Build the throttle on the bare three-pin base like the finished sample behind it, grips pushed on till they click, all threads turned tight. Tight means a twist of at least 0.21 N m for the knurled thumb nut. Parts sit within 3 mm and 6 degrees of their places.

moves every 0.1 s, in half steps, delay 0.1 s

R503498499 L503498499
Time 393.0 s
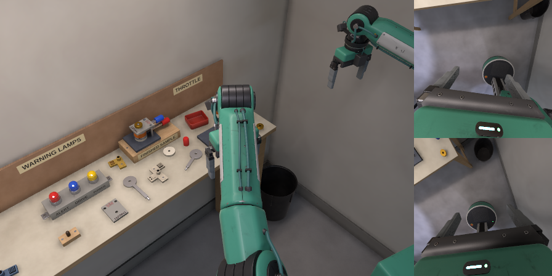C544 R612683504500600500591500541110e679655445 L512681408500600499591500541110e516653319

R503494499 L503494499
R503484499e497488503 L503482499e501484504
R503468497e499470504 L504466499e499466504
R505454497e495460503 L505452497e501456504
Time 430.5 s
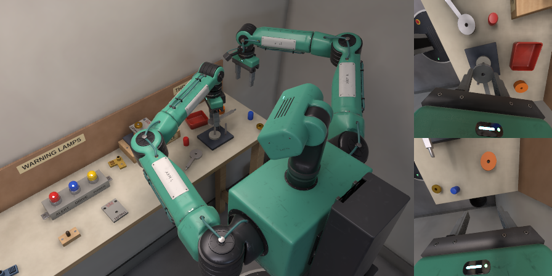C544 R536732576500600500435500576067e618671533 L502740521503600496473505596045e453699445

L503504492
L503504491
L501502492
L497498497
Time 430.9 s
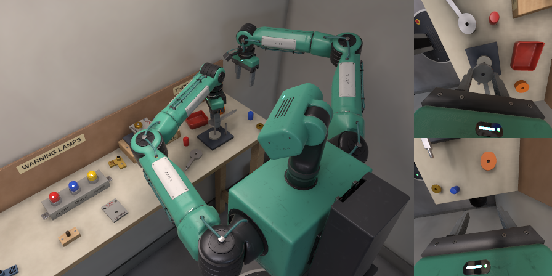C544 R536732576500600500435500576067e618671533 L503741521503600496473505596045e452699444

L497500497
L499504497
L499508497
L499510497
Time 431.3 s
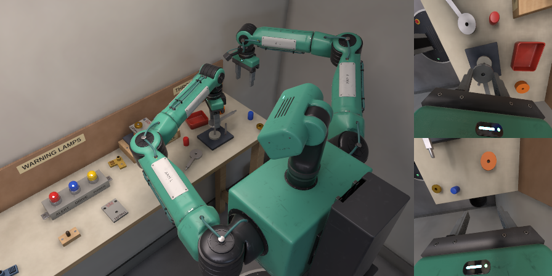C544 R536732576500600500435500576067e619671533 L503742521503600496473505596045e452700444

L499512496
L499512496
L499512496
L499512496
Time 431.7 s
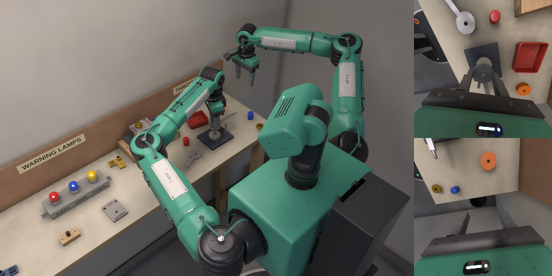C544 R536732576500600500435500576067e618671533 L503745521503600496473505596045e452701444

L499514496
L501516496
hold
L501514496500500500500
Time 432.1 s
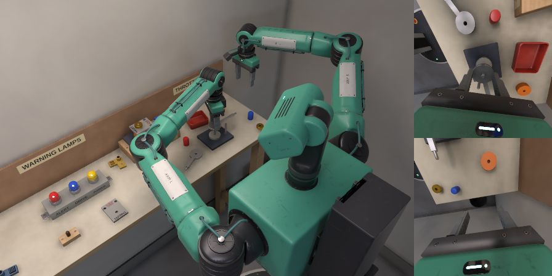C544 R536732576500600500435500576067e618671533 L503745521503600497473504596045e452702444

L499512497
hold
L499512497500500500500
L499498497
hold
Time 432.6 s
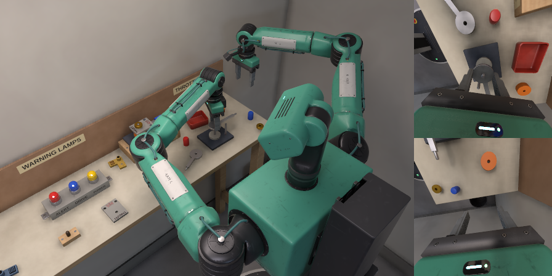C544 R536732576500600500435500576067e618671533 L503745521503600497473503596045e451702444

hold
hold
hold
hold
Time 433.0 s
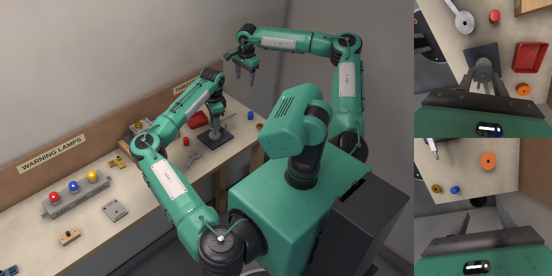C544 R536732576500600500435500576067e618671533 L503745521503600497473504596045e451702444

L499498497498500499500
hold
L499500497498500499500
L499502497
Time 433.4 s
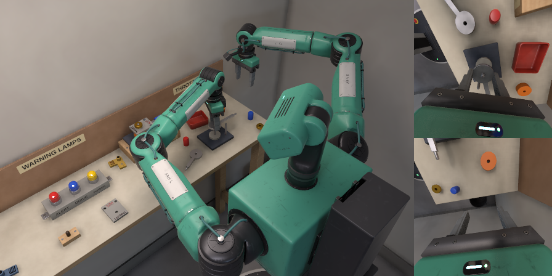C544 R536732576500600500435500576067e618671533 L503745521503600496473505596045e452702444

L499504497502500501500
L499506497505500504500
L499508497505500504500
L499508497505500504500
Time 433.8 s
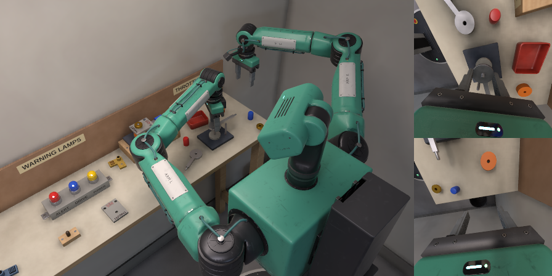C544 R536732576500600500435500576067e618671533 L503746521503600497473504596045e451702444

L499506497
L499506497503500503500
L499508497
L499508497
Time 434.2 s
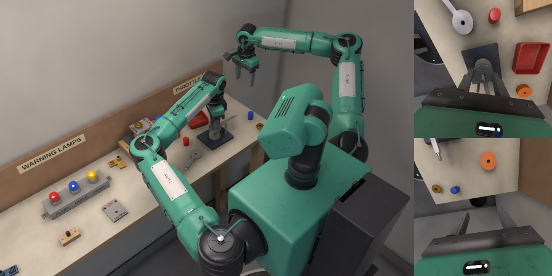C544 R536732576500600500435500576067e618671533 L503748521500600500473500596045e451703444

L499508497
L499510497
L499510497
L499510497
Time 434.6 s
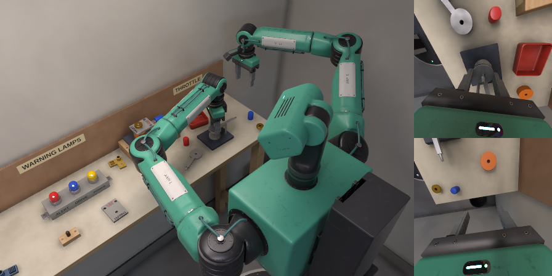C544 R536732576500600500435500576067e618671533 L503750521500600500473500596045e451704444

L499510497
L499510497
L499508497
L499508497
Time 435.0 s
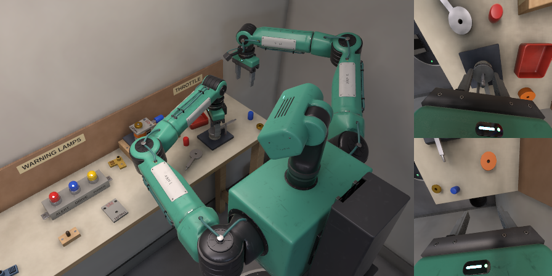C544 R536732576500600500435500576067e618671533 L503753521500600500473500596045e451706444

L499508497
L499508497
L499508497
L499508497
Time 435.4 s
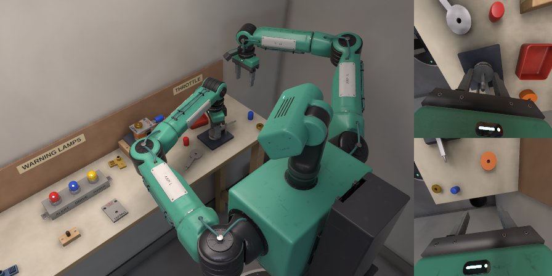C544 R536732576500600500435500576067e618671533 L503755521500600500473500596045e451707443

hold
hold
L501500498500500500521
L501498498
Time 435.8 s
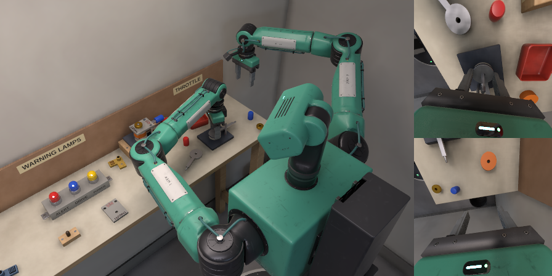C544 R536732576500600500435500576067e618671533 L503756521500600500473500596045e451708443

hold
R497498495 L501494496
R481504487 L502482494
R459514478 L501468496
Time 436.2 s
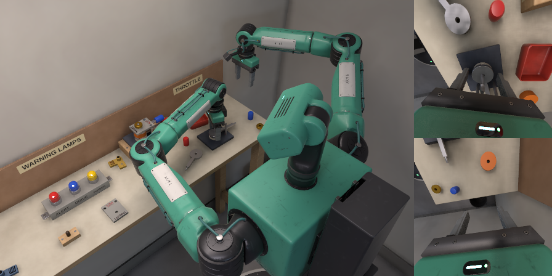C544 R536732576500600500435500576067e618671533 L503756521500600500473500596066e451708443

R427528465 L499446497e503466503
R403538455 L497426497500502500500
R396548452 L496408492500512500500
R407554456 L491406484501522498500
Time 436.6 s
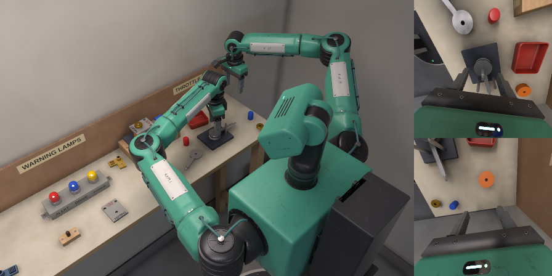C544 R522738570500600500435500576067e607671535 L502745521500600500473500596066e451701444

R444546471 L460432455502530501500
R481530487 L429466423502536501510e419492441
R497512495 L414492405500532500500e405494424
L411504402500526500500e404486409
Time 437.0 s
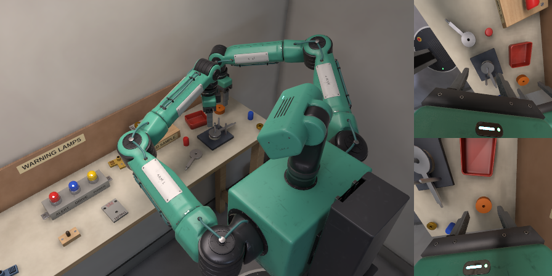C544 R509748564501600500435501576067e595674536 L494731512500600501494499600074e442695437

L411512402500526500500e412496405
L411514402497528501500e419510401
L412516403497528501500
L412514403500530500500
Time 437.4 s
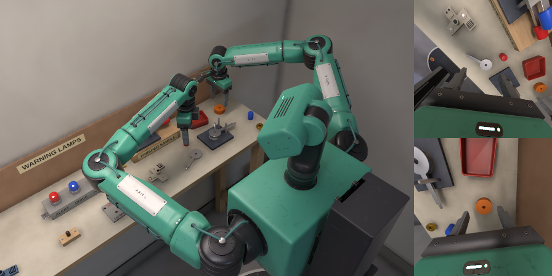C544 R509748564500600500435500576067e596674536 L475733492500600501515499599076e422694416

L411514402500530500500
L409516402497530501500
L410516404497530501500e459516385
L412514405500530500500e466512377
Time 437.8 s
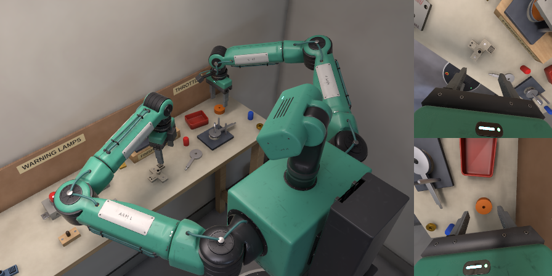C544 R509748564500600500435500576067e596674536 L456736471500600501536499593076e410699392

Re492498499 L412514403500528500500
L412514403499526502500
L412514405499524502500
L415520408499524502500
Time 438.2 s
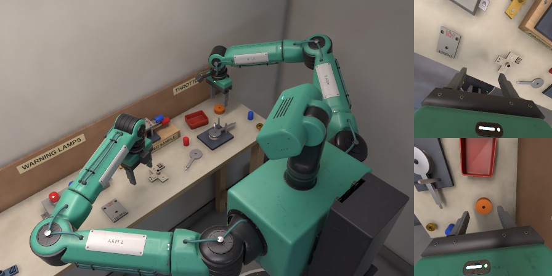C544 R508748564500600500435500576067e595673536 L437739451500600501555499583076e404701365

L423528417499526502500
L435534430497528501500
L462530457498520499500
L488522485500508500500
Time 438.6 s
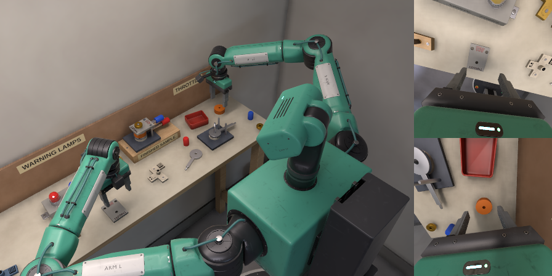C544 R508748564500600500435500576067e595674536 L420745433500600500571500571076e405705342

L502510501
L504502501
hold
hold
